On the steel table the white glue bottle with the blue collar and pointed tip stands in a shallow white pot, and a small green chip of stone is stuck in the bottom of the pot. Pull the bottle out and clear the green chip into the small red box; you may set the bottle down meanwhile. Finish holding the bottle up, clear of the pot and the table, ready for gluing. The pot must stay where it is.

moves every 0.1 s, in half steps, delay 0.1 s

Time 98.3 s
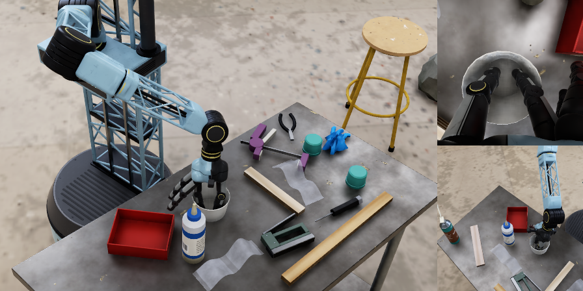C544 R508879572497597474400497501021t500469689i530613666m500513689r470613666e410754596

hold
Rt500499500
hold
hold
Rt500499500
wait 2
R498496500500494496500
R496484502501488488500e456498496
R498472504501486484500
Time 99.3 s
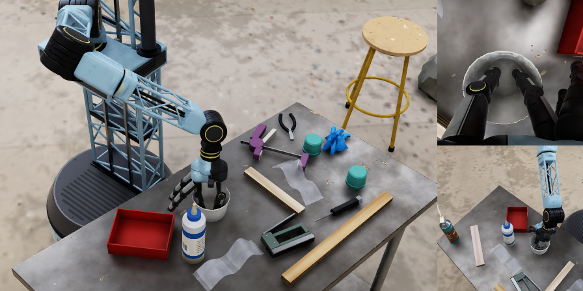C544 R509878572500597474400500498021t500469688i530613666m500513689r470613666e409754596

R501474508501486484500
R509488515502486482500
R510502519502488482500
R509510515501492488500
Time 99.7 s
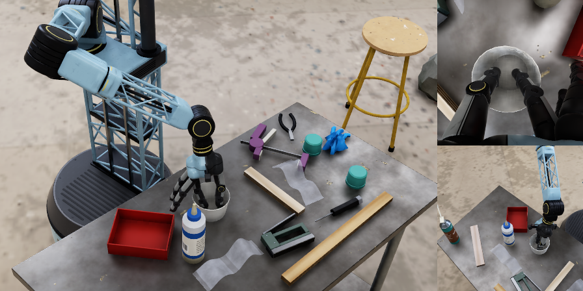C544 R510874574515596476402512487021t500469688i530613666m500513689r470613666e398753596

R505514509501494494500
R502516504
R500512502
hold
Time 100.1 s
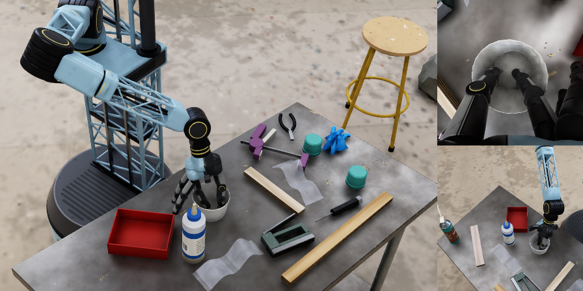C544 R511877576520595477403516484021t500469688i530613666m500513689r470613666e396755595

R500502500500502502500
R496500500499502506500
R496498502499504512500
R496496502498504518500
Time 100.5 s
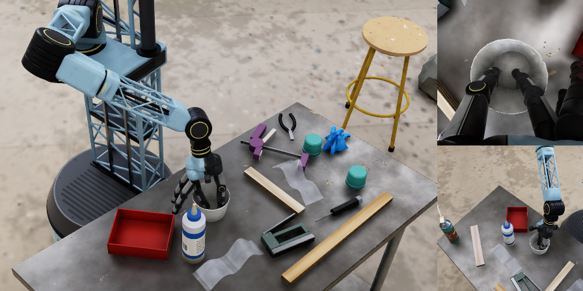C544 R510877576517596476402514485022t500468689i530613666m500513689r470613666e397755595

R496494500498506522500
R494494499498506524500
R494494501498506524500
R494494501496506524500t500499500
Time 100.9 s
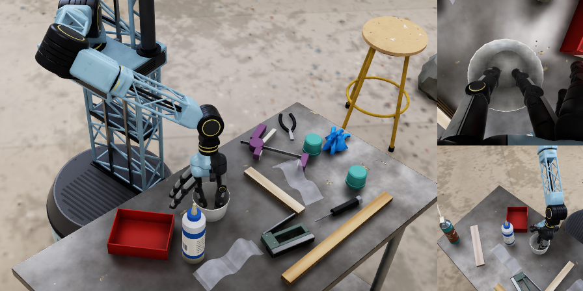C544 R509876576501597475401498489022t500468689i530613666m500513689r470613666e406752596

R496494502496506522500t500499500
R498494502499504516500
R498490500499502508500
R498486500
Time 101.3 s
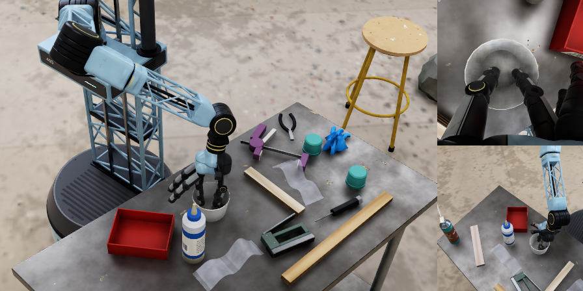C544 R508875576488596473401485493023t500467689i530613666m500513689r470613666e415751598

R500484500500500498500
R504490502501496488500
R506498503502490478500
R506502503503488472500
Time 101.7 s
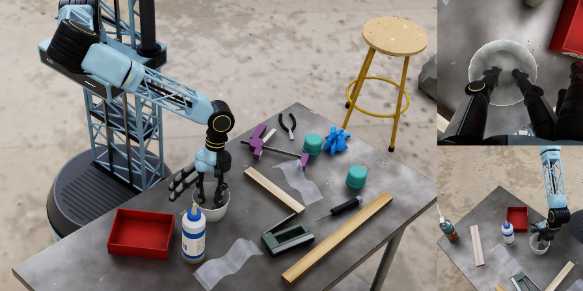C544 R509872576493596473401491491023t500467689i530613666m500513689r470613666e413749599

R506504503505488472500
R504502502504492482500
hold
R502500500
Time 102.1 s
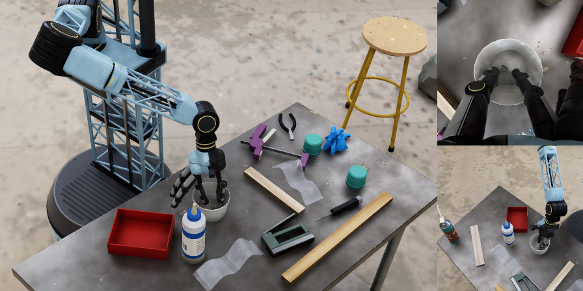C544 R510873577510596476401506484023t500467689i530613666m500513689r470613666e402750597

hold
hold
hold
R504508498506502501500
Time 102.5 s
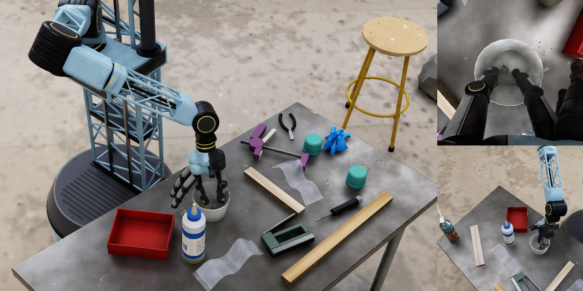C544 R510873576510596476402506484023t500467689i530613666m500513689r470613666e402751597

R507516495514506501500
R507520495512506501500
R504518496508504501500
R500518500
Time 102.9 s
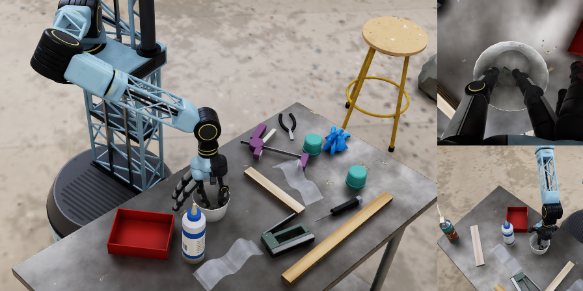C544 R511876576508598483401506488023t500467689i530613666m500513689r470613666e402755595

R500516498
R500510500
hold
hold
